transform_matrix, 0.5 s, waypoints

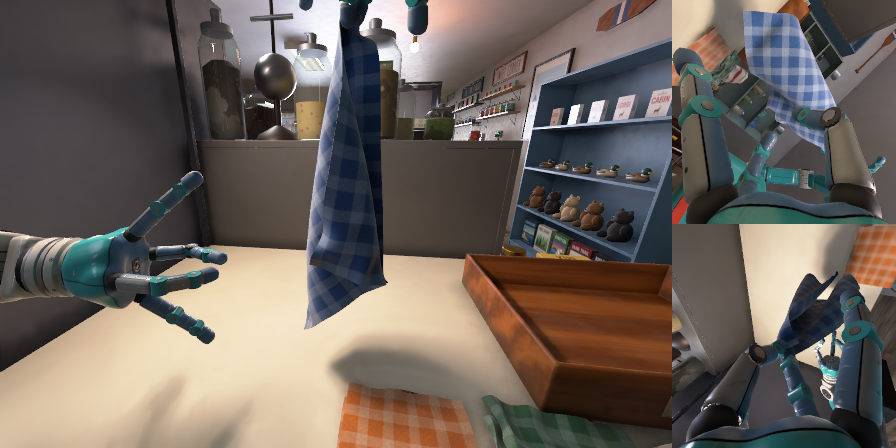R 467 43 437, 43 12 -89, -70 66 -25, 0, tips 0 -5 124, 76 0 122, 0 3 127, -76 0 122. L 417 194 183, 32 -94 -8, 95 32 -3, 28, tips 0 20 123, 93 0 112, 0 -20 123, -96 0 108. Base. Head 9 17. Camera 168 14 317, 94 14 -30, 15 -99 0
right matrix: -0.562 -0.705 0.433 0.467 -0.738 0.664 0.123 0.043 -0.374 -0.250 -0.893 0.437; gripper: 0.000; thumb: 0.000 -0.005 0.124; index: 0.076 0.000 0.122; middle: 0.000 0.003 0.127; ring: -0.076 0.000 0.122
left matrix: -0.054 0.946 0.319 0.417 0.063 0.322 -0.945 0.194 -0.997 -0.031 -0.077 0.183; gripper: 0.028; thumb: 0.000 0.020 0.123; index: 0.093 0.000 0.112; middle: 0.000 -0.020 0.123; ring: -0.096 0.000 0.108
base: 0.000 0.000 0.000
head: 0.150 0.300

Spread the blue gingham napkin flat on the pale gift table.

right matrix: -0.562 -0.705 0.433 0.467 -0.738 0.664 0.123 0.043 -0.374 -0.250 -0.893 0.438; thumb: 0.000 0.013 0.114; middle: 0.000 -0.025 0.109
left matrix: -0.055 0.947 0.316 0.416 0.063 0.319 -0.946 0.194 -0.997 -0.032 -0.077 0.183; thumb: 0.000 0.021 0.123; index: 0.096 0.000 0.108; middle: 0.000 -0.021 0.123; ring: -0.097 0.000 0.108
